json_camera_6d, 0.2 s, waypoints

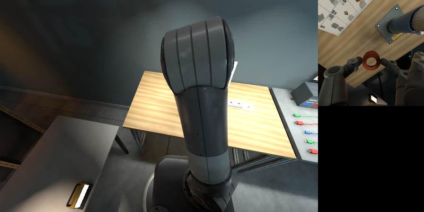R 170 -77 786, -1 56 83, 56 69 -46, 49, tips 0 -36 176, 30 118 163, 0 36 178, -30 114 166. Base. Head 4 55. Camera 1605, 0 -58 -82
{"arm": {"position": [0.170, -0.077, 0.786], "rotation": [0.829, -0.458, 0.320, 0.559, 0.688, -0.463], "gripper": 0.049, "thumb": [0.000, -0.036, 0.176], "index": [0.030, 0.118, 0.163], "middle": [0.000, 0.036, 0.178], "ring": [-0.030, 0.114, 0.166]}, "base": [0.000, 0.000, 0.000], "head": [0.073, 0.955]}

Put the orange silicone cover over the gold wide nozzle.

{"arm": {"position": [0.198, -0.080, 0.740], "rotation": [0.834, -0.451, 0.318, 0.552, 0.680, -0.482], "gripper": 0.046, "thumb": [0.000, -0.034, 0.176], "index": [0.030, 0.119, 0.162], "middle": [0.000, 0.035, 0.177], "ring": [-0.030, 0.119, 0.161]}, "base": [0.000, 0.000, 0.000], "head": [0.073, 0.955]}
